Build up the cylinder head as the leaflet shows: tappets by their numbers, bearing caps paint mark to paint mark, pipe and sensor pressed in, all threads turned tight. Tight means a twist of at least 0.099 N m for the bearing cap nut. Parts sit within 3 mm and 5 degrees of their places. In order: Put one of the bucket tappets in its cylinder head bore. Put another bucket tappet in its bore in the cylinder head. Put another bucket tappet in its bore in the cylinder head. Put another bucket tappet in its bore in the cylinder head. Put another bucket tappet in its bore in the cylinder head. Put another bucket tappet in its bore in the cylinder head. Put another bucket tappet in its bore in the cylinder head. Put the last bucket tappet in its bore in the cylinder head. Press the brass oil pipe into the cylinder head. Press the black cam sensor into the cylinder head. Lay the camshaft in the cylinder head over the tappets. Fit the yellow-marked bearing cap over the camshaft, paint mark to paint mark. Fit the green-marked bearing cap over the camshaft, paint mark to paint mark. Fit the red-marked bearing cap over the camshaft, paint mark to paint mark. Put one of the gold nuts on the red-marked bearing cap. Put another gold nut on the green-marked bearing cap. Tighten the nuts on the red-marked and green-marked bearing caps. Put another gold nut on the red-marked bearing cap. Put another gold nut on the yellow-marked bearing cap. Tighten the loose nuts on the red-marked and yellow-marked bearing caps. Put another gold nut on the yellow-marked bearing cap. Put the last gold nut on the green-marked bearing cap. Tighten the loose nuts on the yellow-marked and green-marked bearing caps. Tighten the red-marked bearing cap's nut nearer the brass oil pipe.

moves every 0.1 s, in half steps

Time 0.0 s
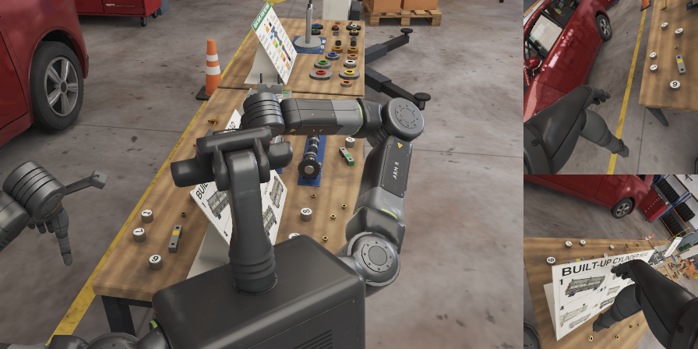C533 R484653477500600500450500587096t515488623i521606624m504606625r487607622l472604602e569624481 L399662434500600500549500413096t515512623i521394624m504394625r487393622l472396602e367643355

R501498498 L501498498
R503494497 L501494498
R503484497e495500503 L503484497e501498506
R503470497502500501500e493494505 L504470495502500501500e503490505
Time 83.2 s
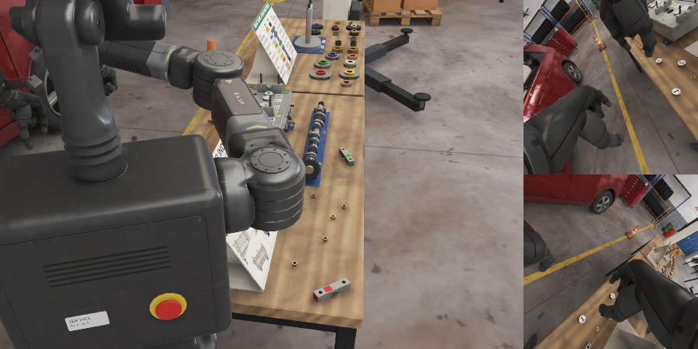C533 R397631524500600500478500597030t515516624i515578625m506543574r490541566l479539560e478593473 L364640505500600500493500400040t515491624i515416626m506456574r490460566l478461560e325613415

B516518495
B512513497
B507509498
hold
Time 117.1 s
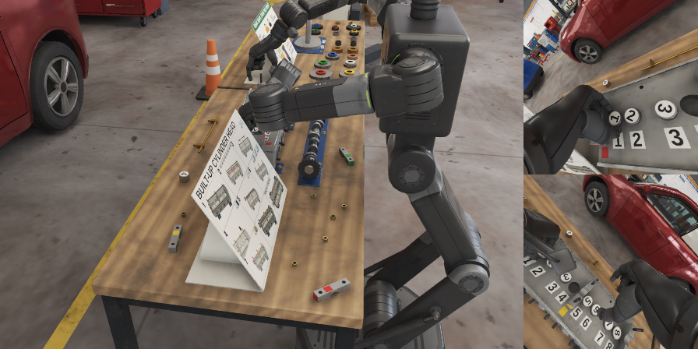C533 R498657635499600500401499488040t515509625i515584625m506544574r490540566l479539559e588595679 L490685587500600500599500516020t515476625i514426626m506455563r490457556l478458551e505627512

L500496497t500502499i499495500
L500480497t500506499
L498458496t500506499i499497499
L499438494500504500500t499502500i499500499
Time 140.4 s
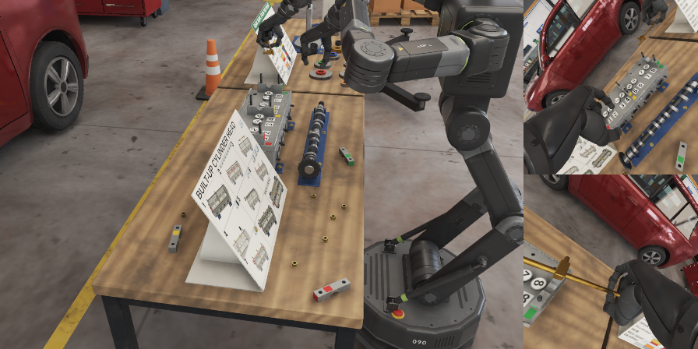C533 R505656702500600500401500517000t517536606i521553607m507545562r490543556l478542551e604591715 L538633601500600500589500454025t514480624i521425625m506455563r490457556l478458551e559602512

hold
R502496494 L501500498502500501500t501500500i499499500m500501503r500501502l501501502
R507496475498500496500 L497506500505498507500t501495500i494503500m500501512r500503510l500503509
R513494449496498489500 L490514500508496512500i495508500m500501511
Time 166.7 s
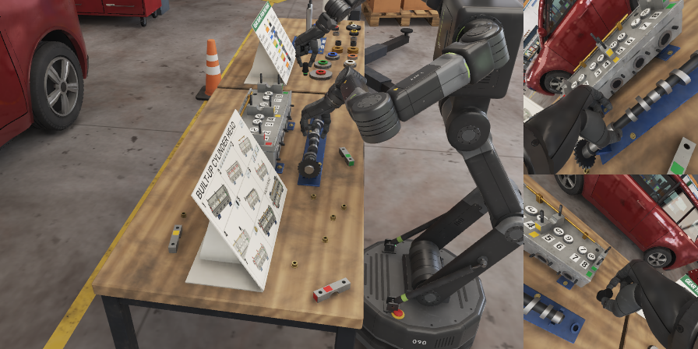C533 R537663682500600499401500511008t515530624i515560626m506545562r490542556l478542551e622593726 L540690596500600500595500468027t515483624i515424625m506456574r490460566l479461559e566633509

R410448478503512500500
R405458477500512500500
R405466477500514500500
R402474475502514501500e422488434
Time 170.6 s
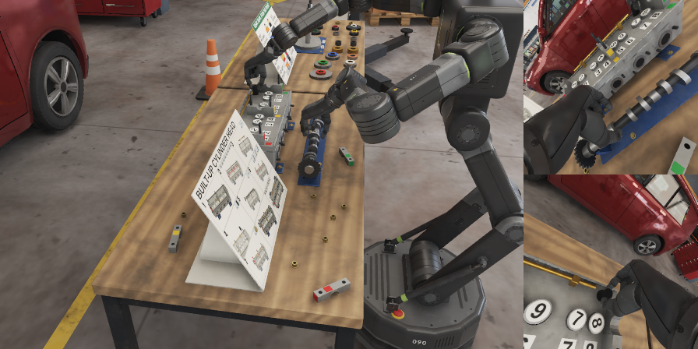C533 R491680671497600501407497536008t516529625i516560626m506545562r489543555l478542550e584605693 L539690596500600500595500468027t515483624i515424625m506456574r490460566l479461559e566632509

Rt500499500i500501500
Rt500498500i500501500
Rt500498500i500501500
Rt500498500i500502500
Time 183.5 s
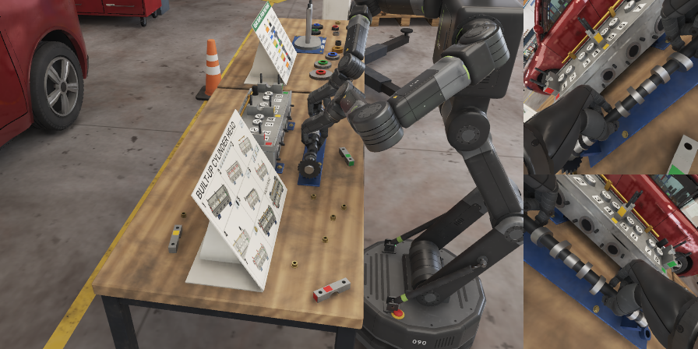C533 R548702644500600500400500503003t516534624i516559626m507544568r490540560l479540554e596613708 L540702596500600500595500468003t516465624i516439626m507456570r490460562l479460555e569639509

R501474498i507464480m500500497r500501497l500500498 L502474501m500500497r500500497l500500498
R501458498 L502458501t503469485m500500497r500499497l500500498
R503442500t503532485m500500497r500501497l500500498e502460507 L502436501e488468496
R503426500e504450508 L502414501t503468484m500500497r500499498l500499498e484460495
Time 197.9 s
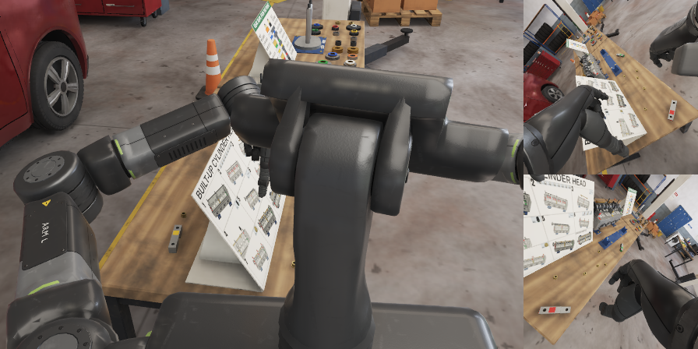C533 R551656463500600505493495600026t515519624i515575625m506543574r490541566l478539559e607588378 L501633453500600500477500403072t515512623i515394624m506456574r490460566l479461559e427603393

B551536489
B554539489
B556540489
B557541488
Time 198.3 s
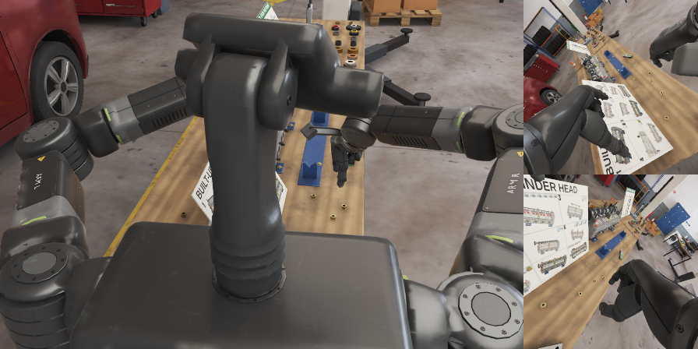C533 R541656487500600505496495600026t515519624i515575625m506543574r490541566l478539559e595588400 L491633479500600500474500404072t515512623i515394624m506456574r490460566l479461559e415603421

B557541488
B557541489
B556539489
B554538489
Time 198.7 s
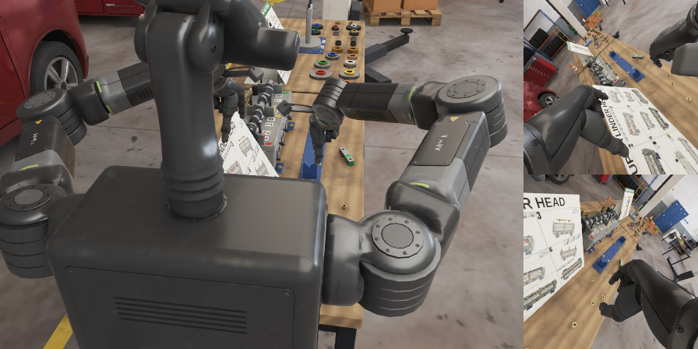C533 R532656512501600505500495600026t515519624i515575625m506543574r490541566l478539559e582588423 L482633506500600500470500405072t515512623i515394624m506456574r490460566l479461559e403603450

B551537489
B547534490
B544531491
B539528492
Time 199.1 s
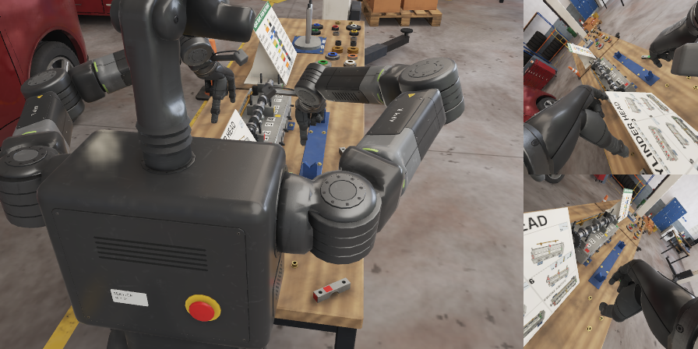C533 R525656533501600505502495600026t515519624i515575625m506543574r490541566l478539559e573588443 L474633528500600500467500405072t515512623i515394624m506456574r490460566l479461559e394603476

B534524493
B529521494
B523516495
B516512497
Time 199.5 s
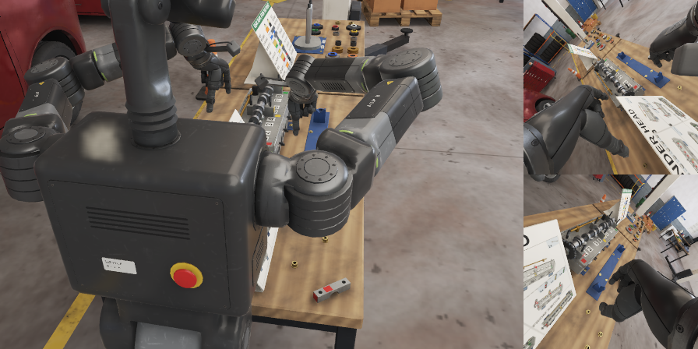C533 R522656545501600505504495600026t515519624i515575625m506543574r490541566l478539559e567588455 L471633540500600500466500406072t515512623i515394624m506456574r490460566l479461559e389603492

B509507498
hold
hold
hold
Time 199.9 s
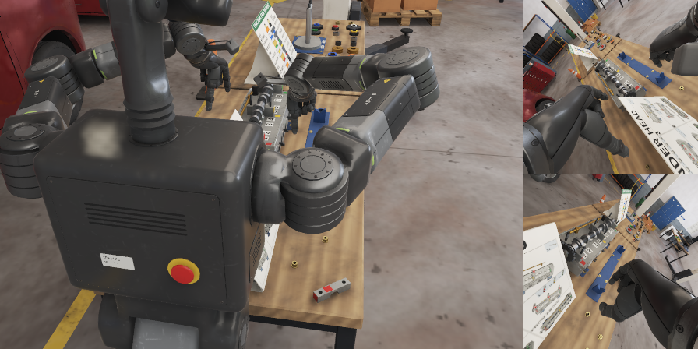C533 R521655546501600505505495600026t515519624i515575625m506543574r490541566l478539559e566588458 L471633542500600501466501406072t515512623i515394624m506456574r490460566l479461559e388603495

hold
hold
hold
hold
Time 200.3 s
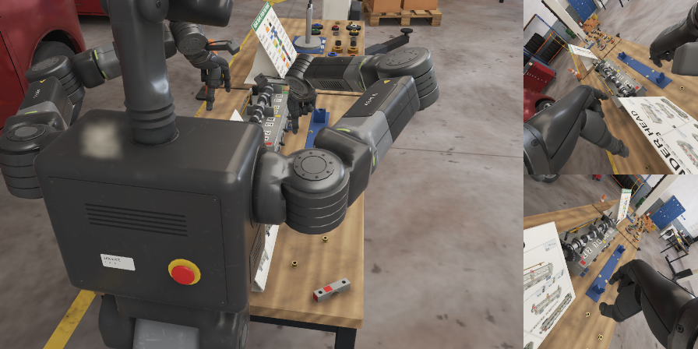C533 R521656547501600505505495600026t515519624i515575625m506543574r490541566l478539559e566588458 L471633543500600500466500406072t515512623i515394624m506456574r490460566l479461559e389603495

hold
hold
hold
L500498497500502500500
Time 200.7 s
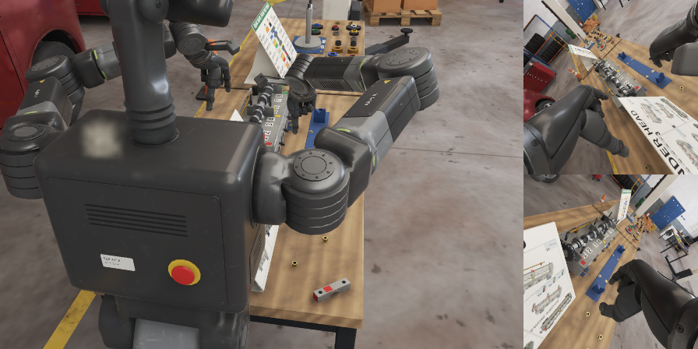C533 R521656547501600505505495600026t515519624i515575625m506543574r490541566l478539559e566588458 L471633542500600500465500406072t515512623i515394624m506456574r490460566l479461559e389603495

L495500491500508500500
L488502483500516500500
L482502475500526500500
L478504467500534500500
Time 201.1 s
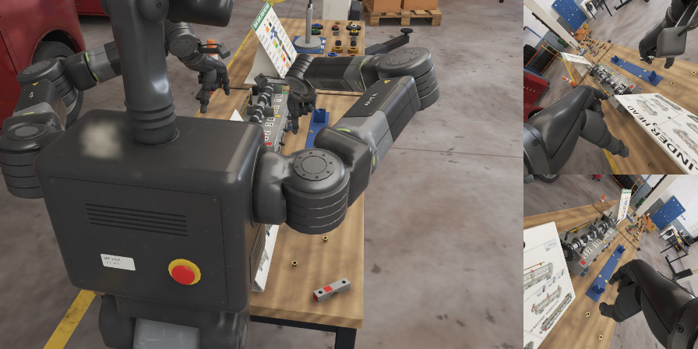C533 R521656547501600505505495600026t515519624i515575625m506543574r490541566l478539559e566588458 L468634539500600500452500412072t515512623i515394624m506456574r490460566l479461559e384604494

L476506466499538502500
L478506464497538500500
L478504464498538499500
L478504464500538500500
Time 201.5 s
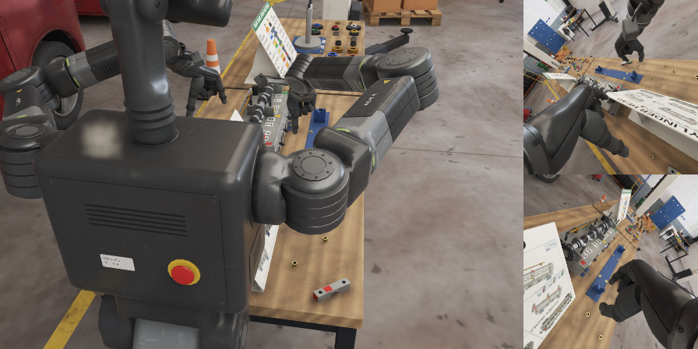C533 R521656547501600505505495600026t515519624i515575625m506543574r490541566l478539559e566588458 L463636531500600500429500429072t515512623i515394624m506456574r490460566l479461559e375607490

L478504464499538502500
L478506464499538502500
L479506465499538502500
L478506467499538502500
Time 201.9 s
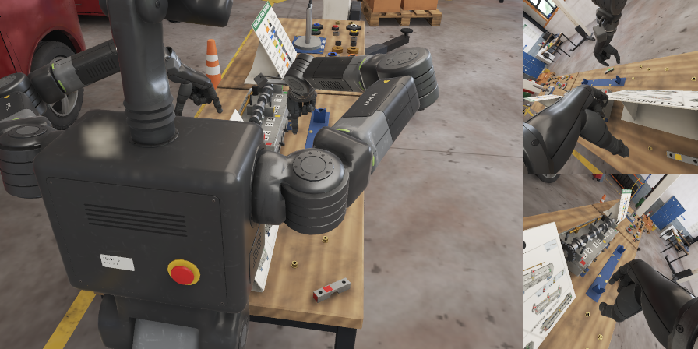C533 R521656547501600505505495600026t515519624i515575625m506543574r490541566l478539559e566588458 L459637524498600500412498452072t515512623i515394624m506456574r490460566l479461559e369609487

L478506464499538502500
L478504464499538502500e476500486
L478504464499538502500e482504488
L478504464499538502500e482506488
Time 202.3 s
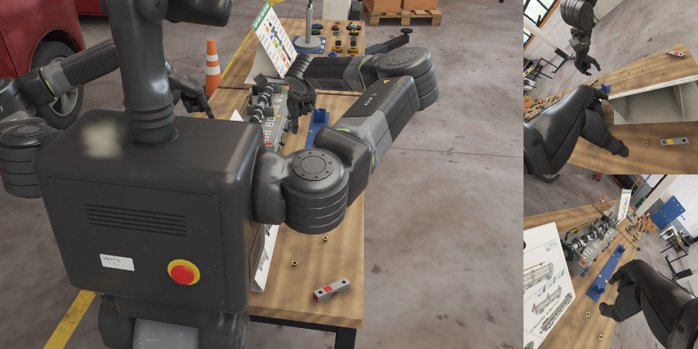C533 R521656547501600505505495600026t515519624i515575625m506543574r490541566l478539559e566588458 L454639517497600500402497479072t515512623i515394624m506456574r490460566l479461559e364611483

L478506464499538502500
L479506465499538502500
L481508467499538502500
L481512467499538502500
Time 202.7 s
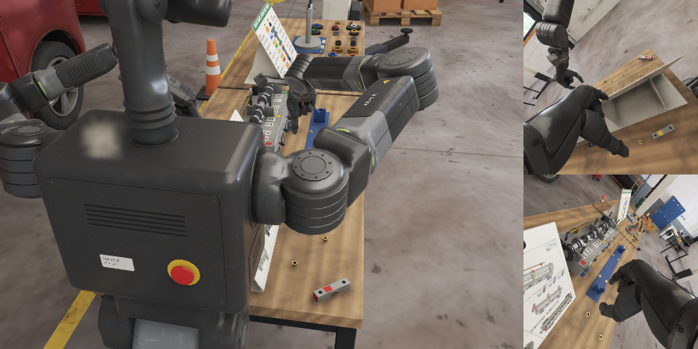C533 R521656547501600505505495600026t515519624i515575625m506543574r490541566l478539559e566588458 L449641510496600501400496507072t515512623i515394624m506456574r490460566l479461559e361612481

L481514469500538500500
L483518471500538500500
L484522472499538502500
L484524475500536503500
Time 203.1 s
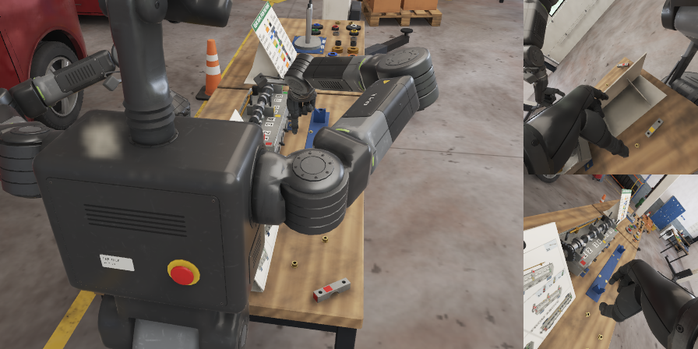C533 R521656547501600505505495600026t515519624i515575625m506543574r490541566l478539559e566588458 L445645504496600501406496535072t515512623i515394624m506456574r490460566l479461559e360615480

L486530476500536503500
L488534477502538501500
L489538478500538500500
L489540481499538502500
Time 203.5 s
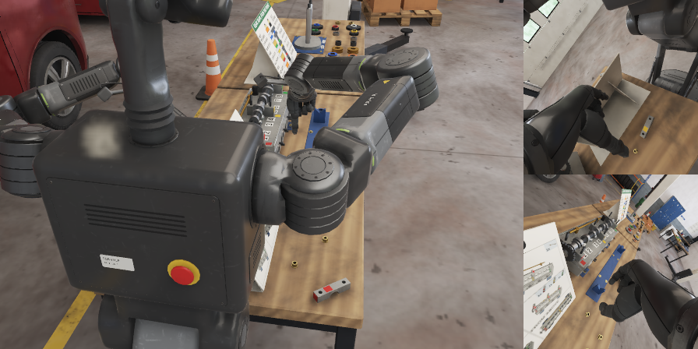C533 R521656547501600505505495600026t515519624i515575625m506543574r490541566l478539559e566588458 L442653500497600503420495560072t515512623i515394624m506456574r490460566l479461559e361619480

L493546484500538503500e513514506
L493550487502538501500
L494554488502538501500
L498560490502538501500
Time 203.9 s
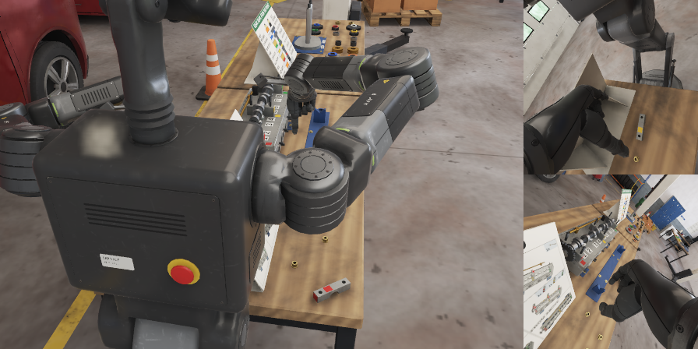C533 R521656547501600505505495600026t515519624i515575625m506543574r490541566l478539559e566588458 L441665498497600505440494580072t515512623i515394624m506456574r490460566l479461559e364623481

L498564493502538501500
L499568494502538501500
L498572496502538501500
L500572497502538501500
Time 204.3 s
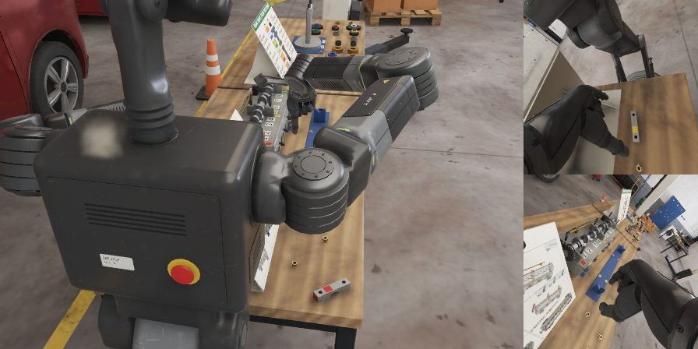C533 R521656547501600505505495600026t515519624i515575625m506543574r490541566l478539559e566588458 L440680497498600506465493594072t515512623i515394624m506456574r490460566l479461559e369629482

L500572497502538501500e529522508
L500572497503538500500e529520508
L500570497503536500500
L500568497500534500500
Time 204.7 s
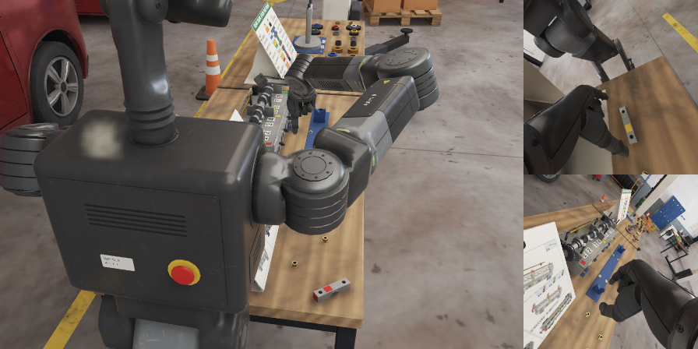C533 R521656547501600505505495600026t515519624i515575625m506543574r490541566l478539559e566588458 L440696497500600507492493599072t515512623i515394624m506456574r490460566l479461559e375634484

L501554498500528500500
L501534498503518500500
L500514500503510500500
L500504497
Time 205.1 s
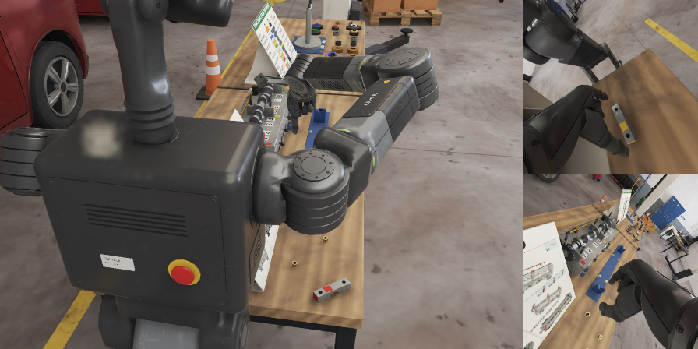C533 R521656547501600505505495600026t515519624i515575625m506543574r490541566l478539559e566588458 L441703497501600508505492600072t515512623i515394624m506456574r490460566l479461559e379638484

hold
L500498497
L498500499
L499512502500498500500
L499526504
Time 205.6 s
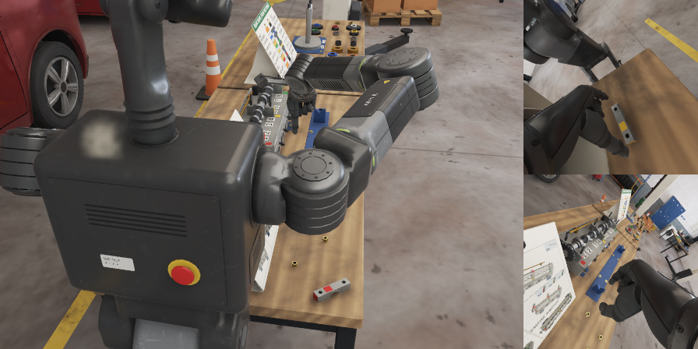C533 R521656547501600505505495600026t515519624i515575625m506543574r490541566l478539559e566588458 L440704497500600508504492600072t515512623i515394624m506456574r490460566l479461559e380638484

L500532503
L500530500
L500526500
L498522499
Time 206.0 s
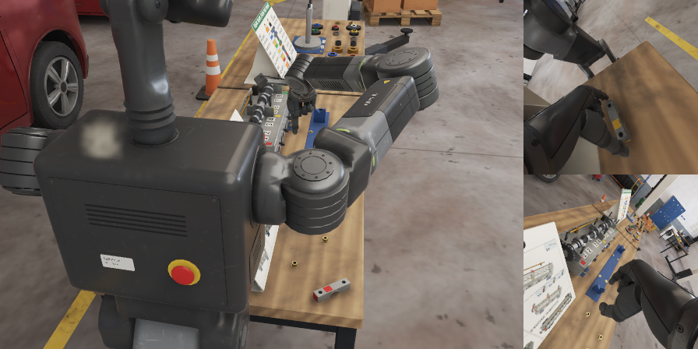C533 R521656547501600505505495600026t515519624i515575625m506543574r490541566l478539559e566588458 L440711498500600508504492600072t515512623i515394624m506456574r490460566l479461559e381641483

L500512497
hold
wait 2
Lt500491501i500505501
L500498500500498500500
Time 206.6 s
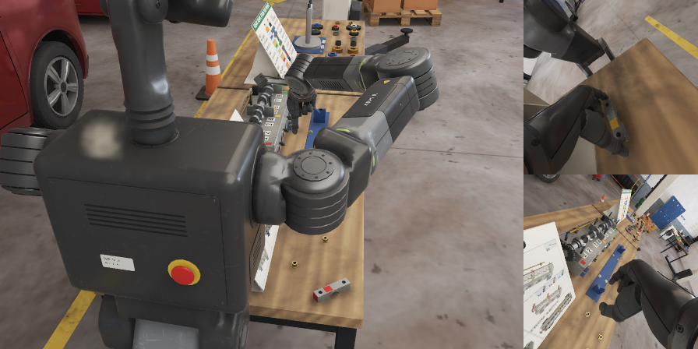C533 R521656547501600505505495600026t515519624i515575625m506543574r490541566l478539559e566588458 L440713498500600508504492600069t515510624i515396624m506456574r490460566l479461559e382642483

Lt500492501i500505501
L500498497500500500500t500498500i500504501
Lt500490502i500513503m501500499r500500499l500500499
Lt500480502i500522503m501500497r500500497l501499498
